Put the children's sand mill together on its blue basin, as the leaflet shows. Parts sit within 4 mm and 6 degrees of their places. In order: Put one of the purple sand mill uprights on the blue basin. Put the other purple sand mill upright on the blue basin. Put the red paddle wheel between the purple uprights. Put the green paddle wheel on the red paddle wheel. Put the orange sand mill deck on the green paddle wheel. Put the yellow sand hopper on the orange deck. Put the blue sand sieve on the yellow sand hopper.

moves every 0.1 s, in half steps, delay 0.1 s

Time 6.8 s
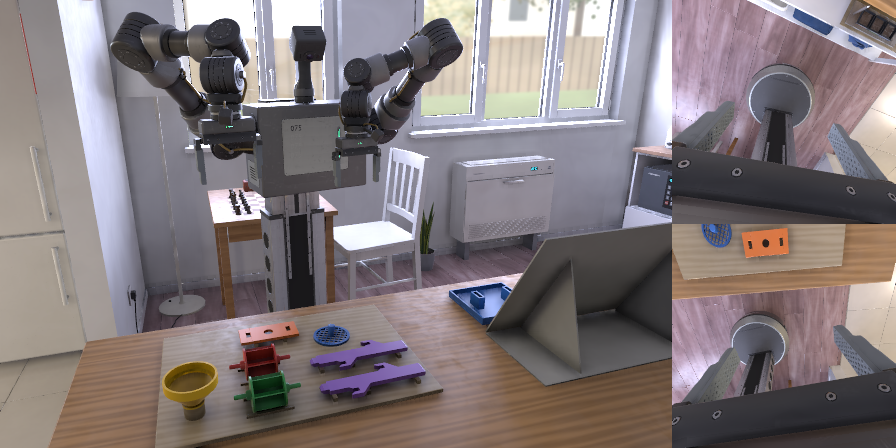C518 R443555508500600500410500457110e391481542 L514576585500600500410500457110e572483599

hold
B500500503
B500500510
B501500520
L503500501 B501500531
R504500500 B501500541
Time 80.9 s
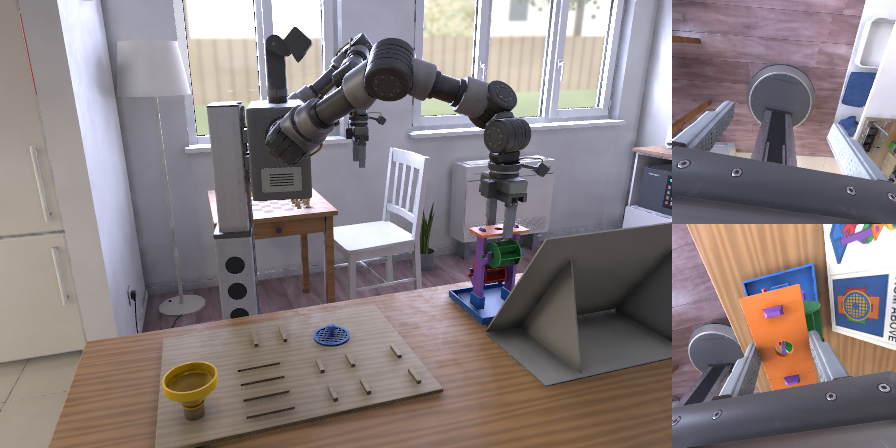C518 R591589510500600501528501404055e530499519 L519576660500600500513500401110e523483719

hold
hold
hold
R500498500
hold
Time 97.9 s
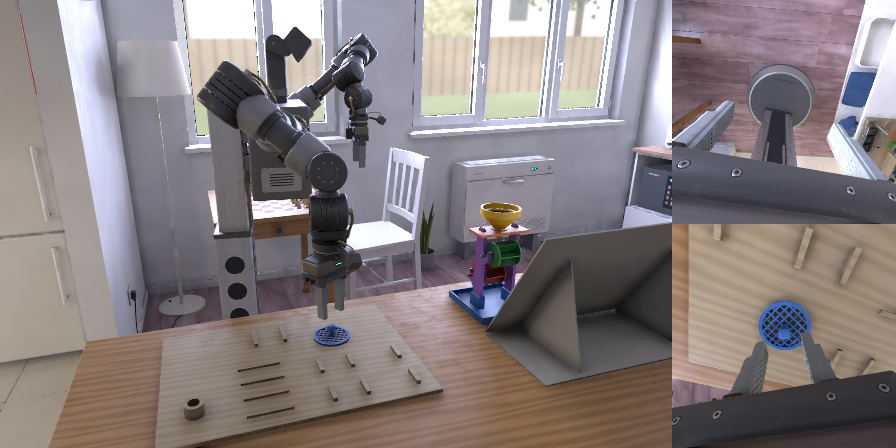C518 R496619476500600500432500426040e451509489 L519576660500600500513500401110e523483719

R500546500500494500500
R499540498
R499528498
hold
R499504503
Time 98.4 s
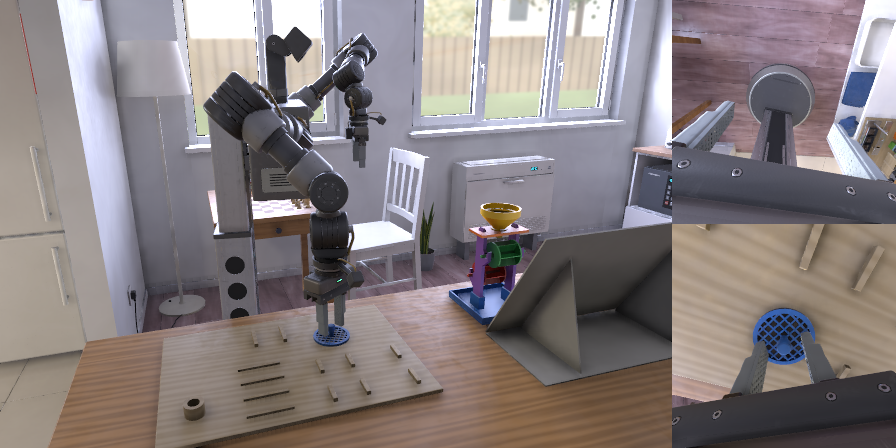C518 R496629475500600500435500424040e455514487 L519576660500600500513500401110e523483719

hold
R501500502500500500460
hold
hold
hold
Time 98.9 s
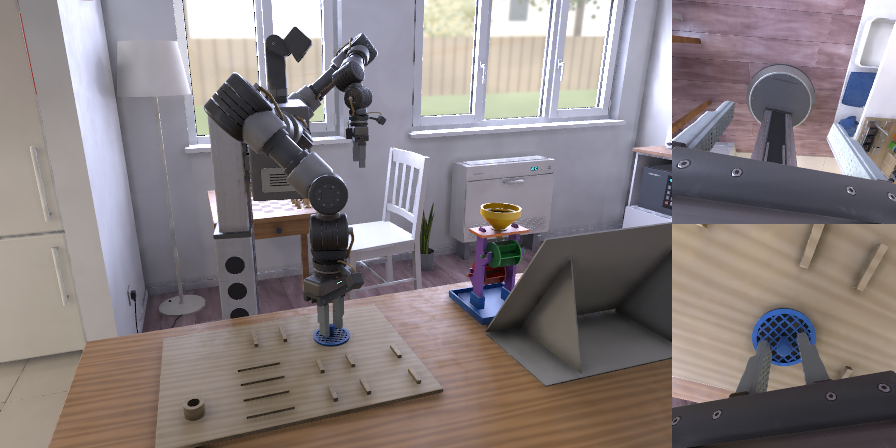C518 R496629476500600500435500424024e455515487 L519576660500600500513500401110e523483719

hold
hold
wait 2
R500484500
R503464501
R512438505
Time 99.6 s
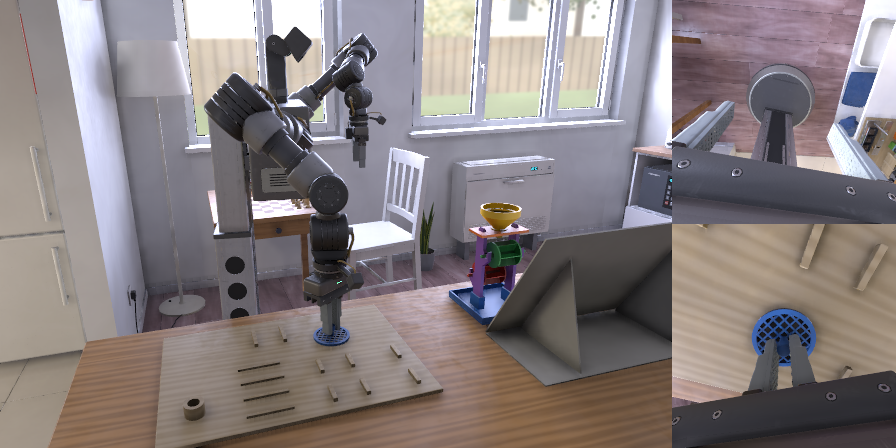C518 R496628476500600500435500424014e454514487 L519576660500600500513500401110e523483719

R526420511500498500500
R550414520500494500500
R570418528500488500500
R585428530500486500500
R592432534501484502500
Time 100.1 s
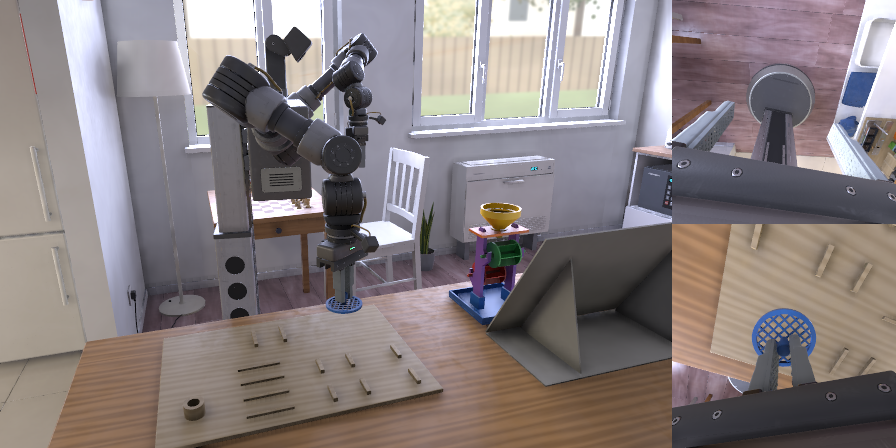C518 R505610479500600500438500422014e455506490 L519576660500600500513500401110e523483719

R593436536501484502500
R593434536500484500500
R590434535502484499500e572476510
R590434535502484499500e579458523
R593436536500484500500e583454530
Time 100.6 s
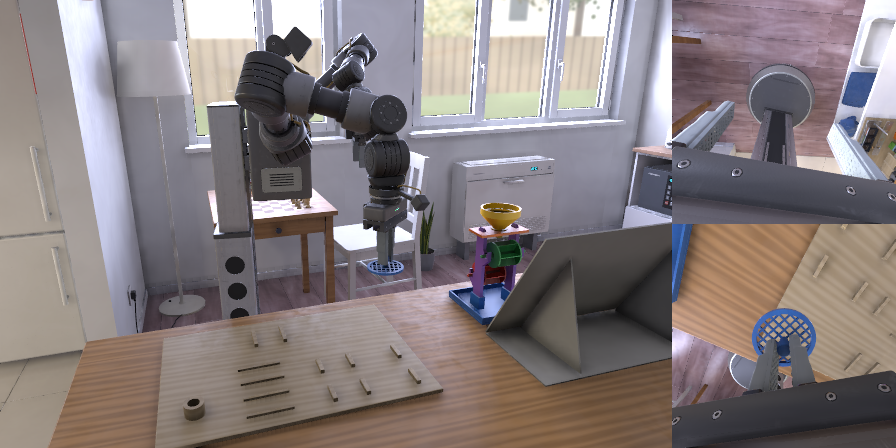C518 R527593487500600500449500414014e470503490 L519576660500600500513500401110e523483719

R593436536500484500500e580458533
R592434534500484500500
R592434534501484497500
R590436535501484497500
R590438535502484499500
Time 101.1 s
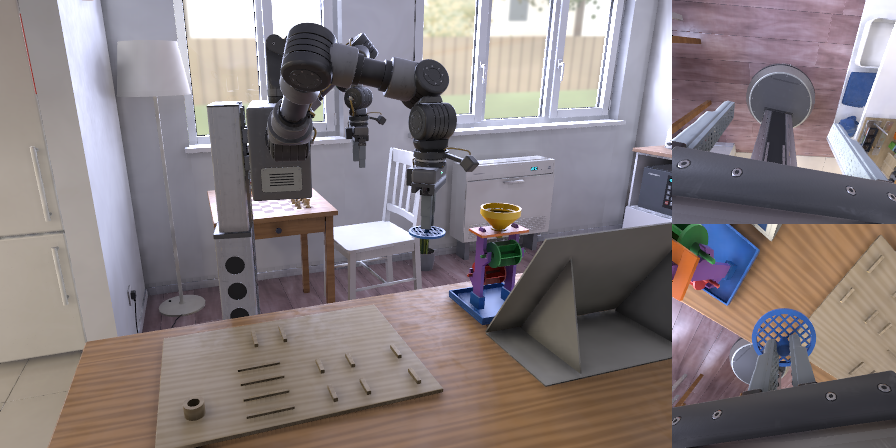C518 R550577495499600500461499408014e490492500 L519576660500600500513500401110e523483719

R596444536500484500500
R602454540500484500500
R606468539499486498500
R606482539501488497500
R596498536
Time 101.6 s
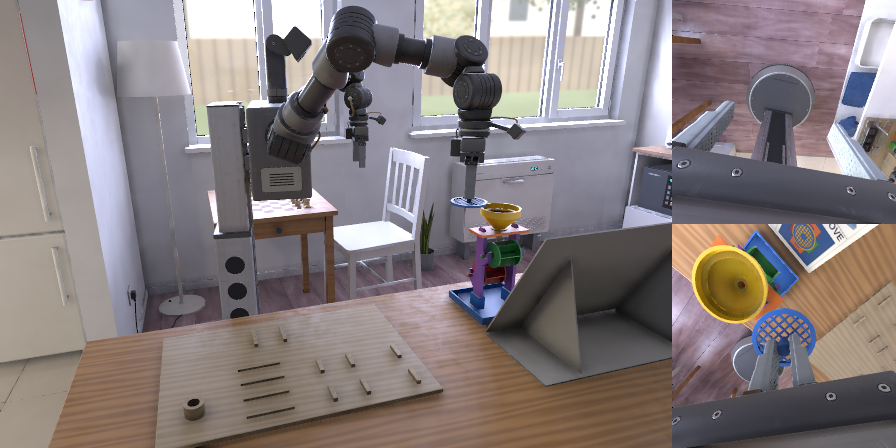C518 R575565504499600500474500403014e513484517 L519576660500600500513500401110e523483719

R581512531
R551522518
R523524505
R504516498
R497506499
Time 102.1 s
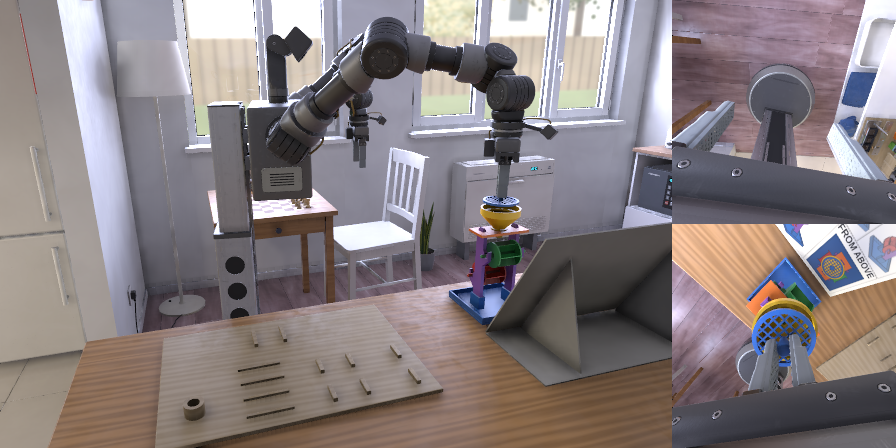C518 R592568510500600500477500403014e528488527 L519576660500600500513500401110e523483719

hold
hold
hold
R500502500
R499504498498500501500
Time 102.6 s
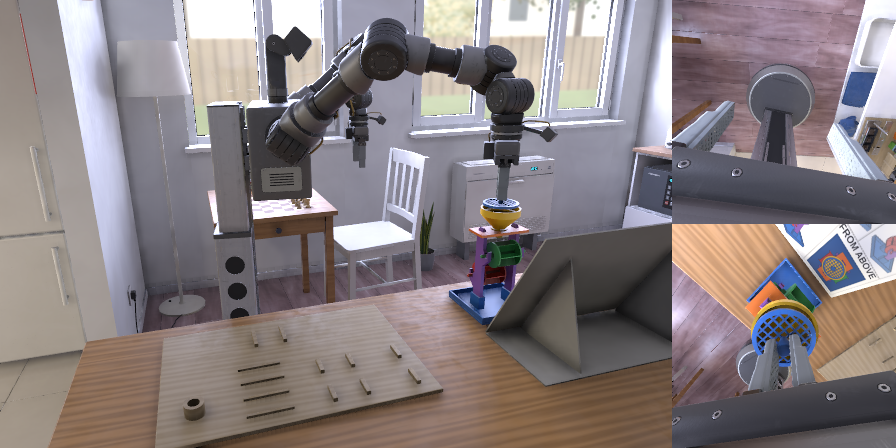C518 R592569510500600500477500403014e528489526 L519576660500600500513500401110e523483719

R499508498
R500510500
R501512502
R500512500
R500512500
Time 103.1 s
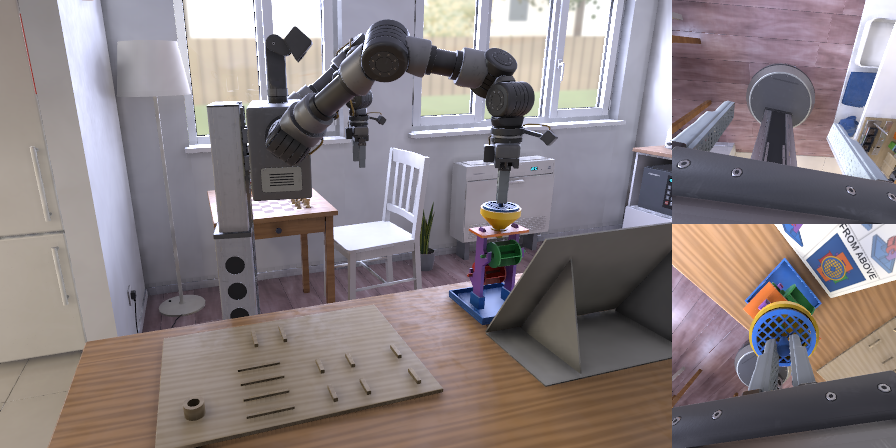C518 R592571510500600499477499403014e528490526 L519576660500600500513500401110e523483719

R500512500
R500510500
hold
R498502501
hold
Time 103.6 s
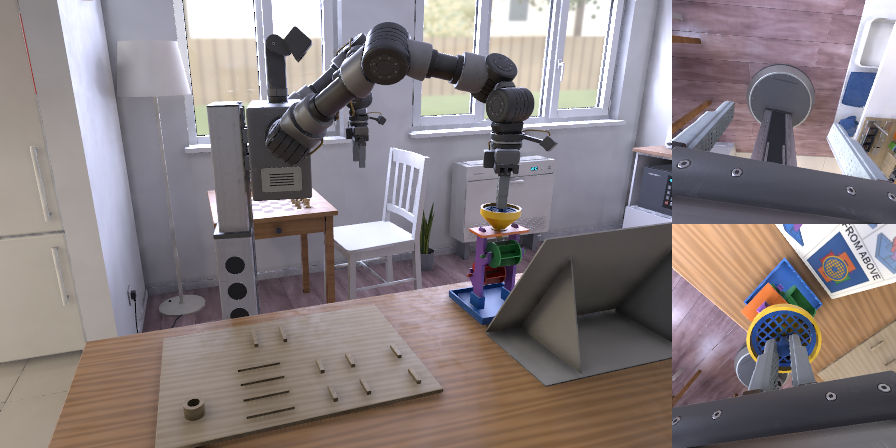C518 R592573510500600499477499403014e529491525 L519576660500600500513500401110e523483719

hold
hold
R500500500501500502522
hold
hold
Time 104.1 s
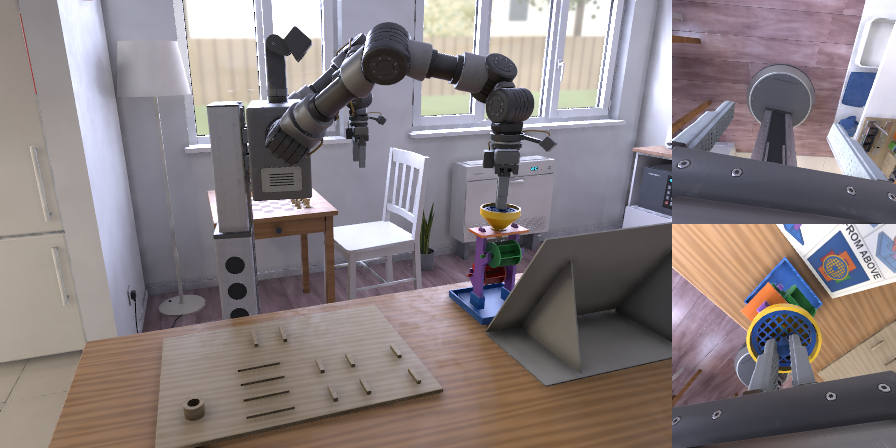C518 R591573510499600500477500403017e529491525 L519576660500600500513500401110e523483719

hold
hold
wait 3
R500484500
R498466501
R491442505
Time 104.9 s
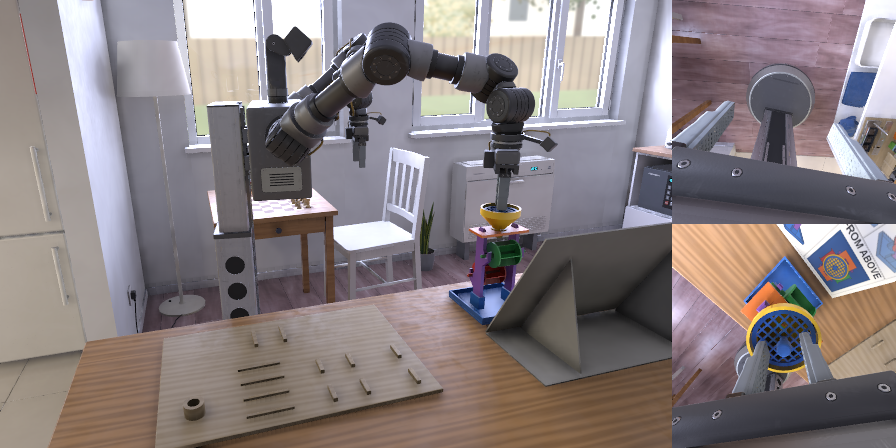C518 R592573510499600500477500403036e529491525 L519576660500600500513500401110e523483719

R482430512499500498540
R454436525500500500540
R427452538500500500540
R407470547500500500540
R402480550500500500540
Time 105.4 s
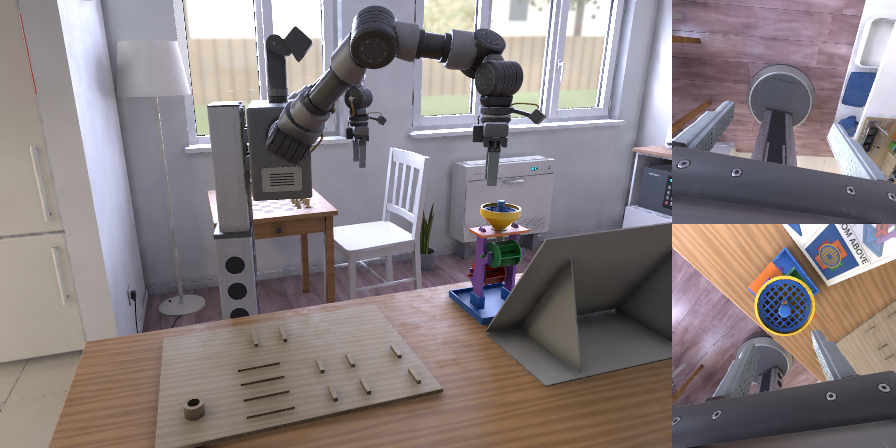C518 R584559515499600500477499403071e520481525 L519576660500600500513500401110e523483719

R407484547
R419488543
R440492533
R461494521
R482498510
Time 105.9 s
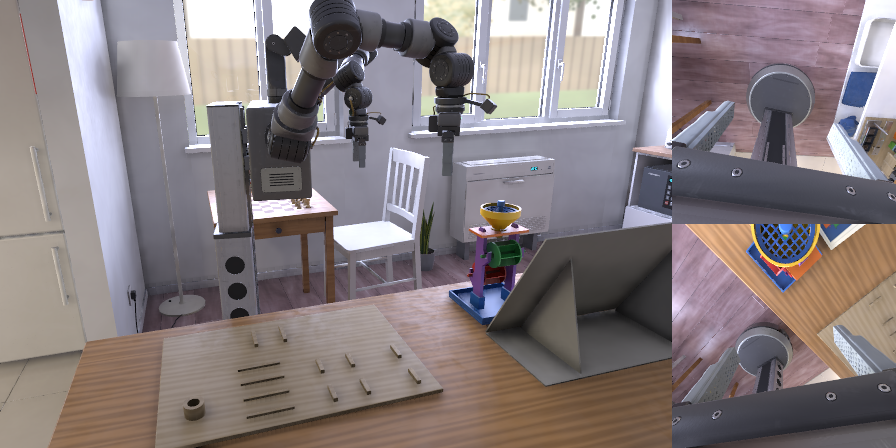C518 R563555525500600499477499403110e500477516 L519576660500600500513500401110e523483719

hold
hold
hold
hold
hold
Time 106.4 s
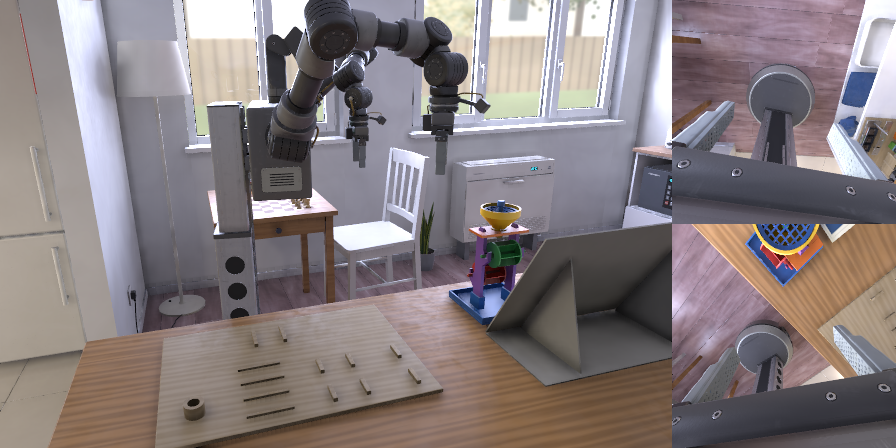C518 R561555526500600500477499403110e499477515 L519576660500600500513500401110e523483719

hold
hold
hold
hold
hold
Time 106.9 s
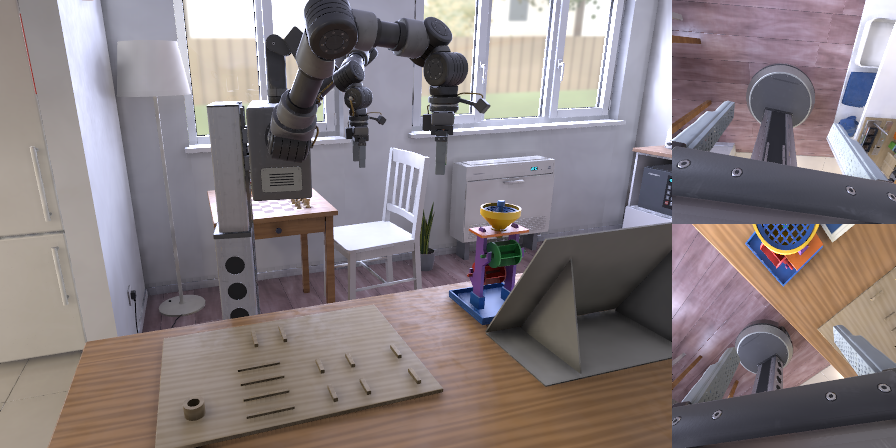C518 R561555526499600500477499403110e499477515 L519576660500600500513500401110e523483719

hold
hold
hold
hold
hold
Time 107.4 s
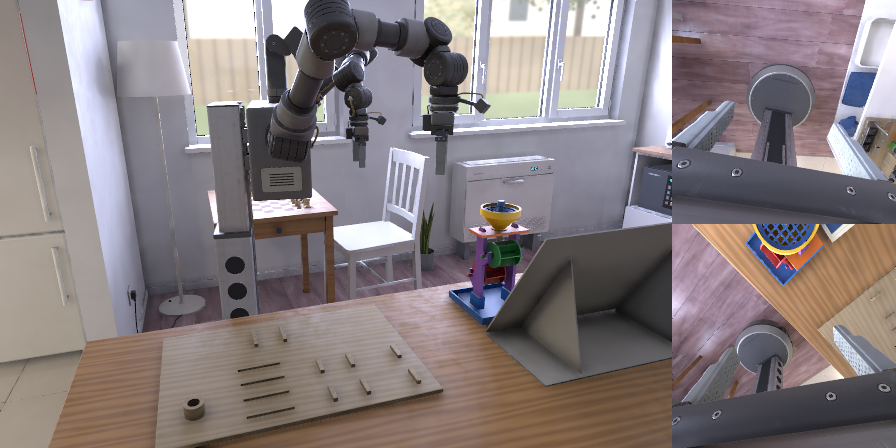C518 R561555526499600500477499403110e499477515 L519576660500600500513500401110e523483719

done
